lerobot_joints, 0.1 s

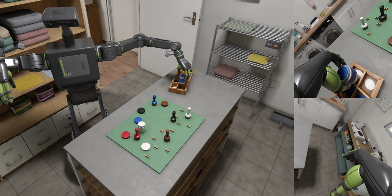R joints 125 64 -80 114 -88 97 -130, 410 -270 381, 0 0 -100, 100 0 0, 96, tips 15 -12 123, 21 106 124, 4 106 125, -13 107 122, -28 104 102. L joints 98 126 -93 86 99 -58 -23, 187 715 123, 1 0 -100, -94 -35 -1, 43, tips 15 -16 124, 24 -74 125, 5 -74 125, -10 -43 56, -22 -42 51. Torso joints 423. Base. Camera 1272 53 908, -74 26 -62, 34 94 0
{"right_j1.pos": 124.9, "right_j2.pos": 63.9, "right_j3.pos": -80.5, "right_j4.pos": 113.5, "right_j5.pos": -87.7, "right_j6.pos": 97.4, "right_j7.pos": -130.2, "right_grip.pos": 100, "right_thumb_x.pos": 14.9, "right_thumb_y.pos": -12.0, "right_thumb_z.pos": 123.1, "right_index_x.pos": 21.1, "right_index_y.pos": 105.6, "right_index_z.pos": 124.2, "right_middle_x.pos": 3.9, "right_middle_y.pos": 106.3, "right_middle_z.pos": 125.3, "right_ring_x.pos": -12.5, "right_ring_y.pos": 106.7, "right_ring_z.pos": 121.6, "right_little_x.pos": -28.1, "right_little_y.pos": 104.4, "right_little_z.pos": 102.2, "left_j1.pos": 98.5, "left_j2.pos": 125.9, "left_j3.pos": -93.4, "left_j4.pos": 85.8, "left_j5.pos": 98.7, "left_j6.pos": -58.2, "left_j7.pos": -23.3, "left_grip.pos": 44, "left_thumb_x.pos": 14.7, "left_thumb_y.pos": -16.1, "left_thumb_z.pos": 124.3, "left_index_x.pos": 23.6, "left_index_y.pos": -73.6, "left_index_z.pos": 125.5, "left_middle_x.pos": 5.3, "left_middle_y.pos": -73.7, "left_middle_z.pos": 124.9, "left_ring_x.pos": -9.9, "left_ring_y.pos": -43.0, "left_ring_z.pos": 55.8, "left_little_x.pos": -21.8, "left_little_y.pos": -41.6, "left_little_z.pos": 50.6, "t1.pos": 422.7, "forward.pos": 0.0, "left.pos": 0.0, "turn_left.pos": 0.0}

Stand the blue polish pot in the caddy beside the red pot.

{"right_j1.pos": 124.9, "right_j2.pos": 63.9, "right_j3.pos": -80.5, "right_j4.pos": 113.5, "right_j5.pos": -87.7, "right_j6.pos": 97.4, "right_j7.pos": -130.2, "right_grip.pos": 100, "right_thumb_x.pos": 14.9, "right_thumb_y.pos": -12.0, "right_thumb_z.pos": 123.1, "right_index_x.pos": 21.1, "right_index_y.pos": 105.6, "right_index_z.pos": 124.2, "right_middle_x.pos": 3.9, "right_middle_y.pos": 106.3, "right_middle_z.pos": 125.3, "right_ring_x.pos": -12.6, "right_ring_y.pos": 106.7, "right_ring_z.pos": 121.6, "right_little_x.pos": -28.2, "right_little_y.pos": 104.3, "right_little_z.pos": 102.2, "left_j1.pos": 99.1, "left_j2.pos": 126.4, "left_j3.pos": -94.1, "left_j4.pos": 80.1, "left_j5.pos": 99.6, "left_j6.pos": -58.0, "left_j7.pos": -26.1, "left_grip.pos": 29, "left_thumb_x.pos": 18.0, "left_thumb_y.pos": -50.7, "left_thumb_z.pos": 114.4, "left_index_x.pos": 22.0, "left_index_y.pos": -56.7, "left_index_z.pos": 121.2, "left_middle_x.pos": 5.2, "left_middle_y.pos": -55.9, "left_middle_z.pos": 118.9, "left_ring_x.pos": -10.0, "left_ring_y.pos": -43.3, "left_ring_z.pos": 55.7, "left_little_x.pos": -21.2, "left_little_y.pos": -41.2, "left_little_z.pos": 50.9, "t1.pos": 422.7, "forward.pos": 0.0, "left.pos": -0.1, "turn_left.pos": 0.0}
